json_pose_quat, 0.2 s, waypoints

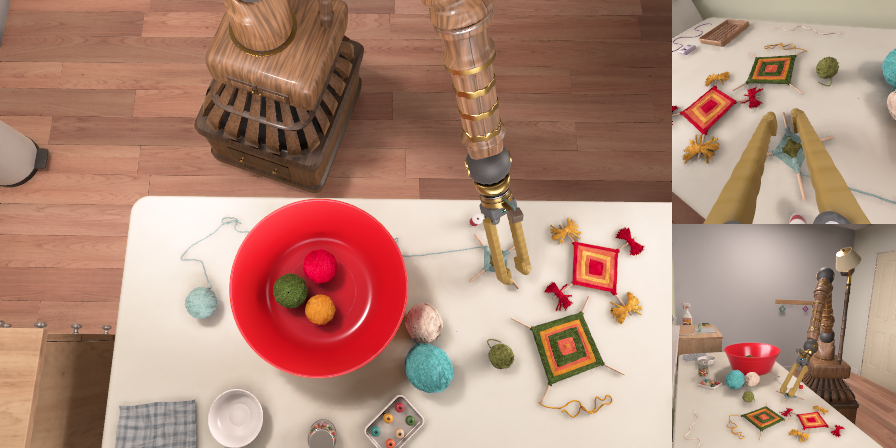R 512 895 47, 49 56 -67, 75 -66 0, 30. Camera 814 538 1218, -22 -9 -97, -34 94 -1
{"arm": {"position": [0.512, 0.895, 0.047], "rotation": [0.168, -0.833, -0.376, -0.370], "gripper": 0.030}}

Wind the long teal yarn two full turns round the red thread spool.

{"arm": {"position": [0.513, 0.895, 0.044], "rotation": [0.166, -0.834, -0.373, -0.371]}}
